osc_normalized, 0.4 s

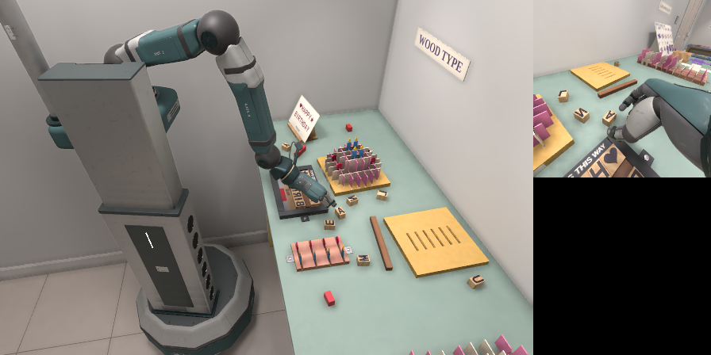R -74 -592 69, 32 -49 -81, -79 -61 6, 23, tips 15 20 124, 15 74 125, 7 44 74. Base. Camera -833 -525 824, 74 12 -66, 11 -99 -5

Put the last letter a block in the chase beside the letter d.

[-0.039, -0.026, -0.064, -0.016, -0.059, -0.061, 0.53, 0.000, 0.000, 0.000, 0.000, 0.000, 0.000, 0.000, 0.000, 0.000, 0.000, 0.000, 0.000]
